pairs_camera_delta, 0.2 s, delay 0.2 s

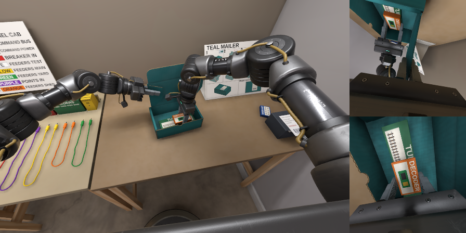R 40 3 746, -11 66 74, -31 -73 61, 54. L -83 -114 671, 87 7 48, -27 -74 61, 9. Base. Camera 611, 0 -64 -77

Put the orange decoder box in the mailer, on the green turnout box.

R: position x=+0 y=+0 z=+0 grip=+16 | L: position x=+0 y=+0 z=+1 rotation rx=-0.1 ry=-0.2 rz=+0.1 grip=-4 | base forward=+0 left=+0 turn_left=+0.0
